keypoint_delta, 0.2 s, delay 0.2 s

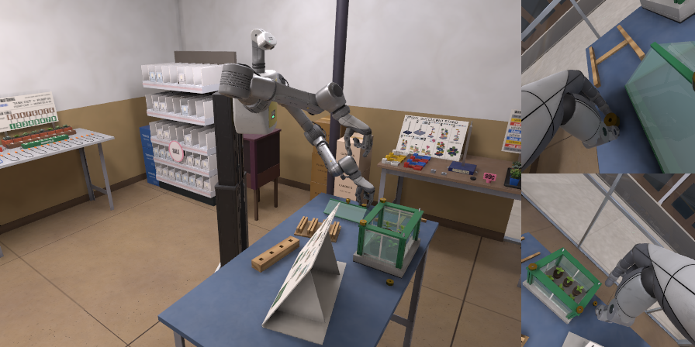R 347 411 1220, 0 100 0, 91 0 -41, 21, tips 14 24 134, 17 77 136, 7 47 80, -11 43 71. L 522 835 1632, 0 100 0, -86 0 50, 8, tips 16 -33 134, 16 -68 135, 7 -47 71, -11 -44 63. Base. Camera 851, -1 37 93, 100 2 0

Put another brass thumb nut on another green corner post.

R500500500504500498496500502t500500500i500500500m500500500r500500500 L500454500508500495493500504t501486496i502513496m500499496r500498497 B500500500
